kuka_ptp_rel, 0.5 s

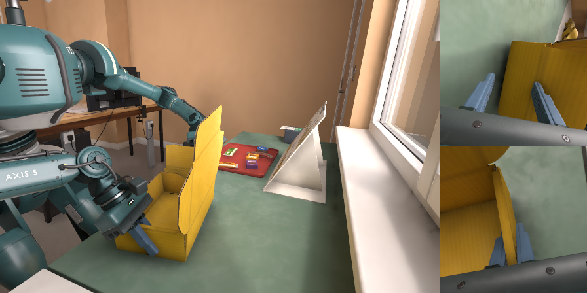R joints 54 45 -81 114 30 -68 73, 483 -143 25, 55 10 -83, 6 -99 -8, 9. L joints 44 59 -64 105 104 -38 30, 463 140 74, 26 -77 -59, 3 -60 80, 56. Torso joints 352. Base. Camera 723 -514 380, -26 92 -30, 96 28 3

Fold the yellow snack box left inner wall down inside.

R: PTP_REL {A1 1.38, A2 -1.37, A3 -1.95, A4 -0.45, A5 -0.76, A6 -2.37, A7 0.27}
R: GRIP(0.0)
L: PTP_REL {A1 7.11, A2 -2.58, A3 -6.25, A4 8.02, A5 -29.02, A6 -1.58, A7 29.57}
L: GRIP(56.3)
SET_torso({t1 0.9})
